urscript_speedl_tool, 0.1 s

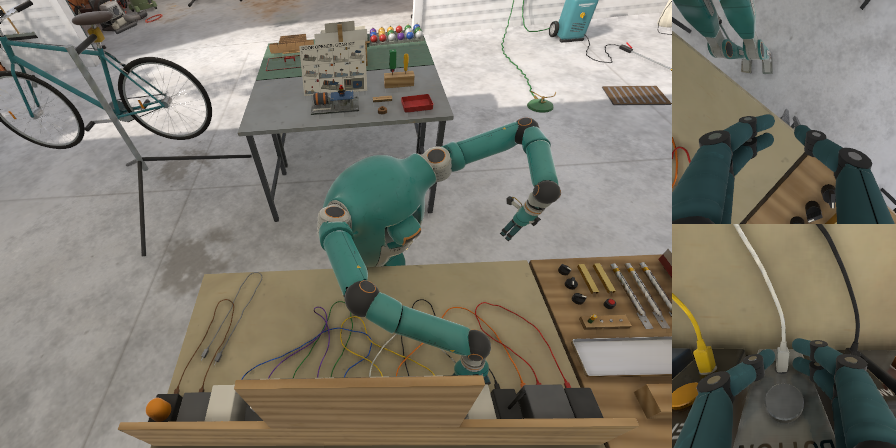R 277 1126 355, 7 99 -9, 99 -7 9, 18, tips 0 -19 145, 12 17 147, -12 17 147. L 533 1043 847, -16 98 15, 81 5 58, 22, tips 0 20 146, 12 -18 147, -12 -19 146. Base. Camera 2038, -7 74 67, 100 10 0

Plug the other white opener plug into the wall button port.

speedl(in_tool([0.000, 0.000, 0.000, 0.00, 0.00, 0.00]), a=5) # right
rq_move(210) # right
set_thumb([0.000, 0.015, -0.001]) # right
set_index([0.000, -0.011, 0.002]) # right
set_middle([0.000, -0.011, 0.000]) # right
speedl(in_tool([0.000, 0.000, 0.000, 0.00, 0.00, 0.00]), a=5) # left
rq_move(211) # left
set_thumb([0.000, 0.000, 0.000]) # left
set_index([0.000, 0.000, 0.000]) # left
set_middle([0.000, 0.000, 0.000]) # left
set_base([-0.003, 0.002, 0.00])
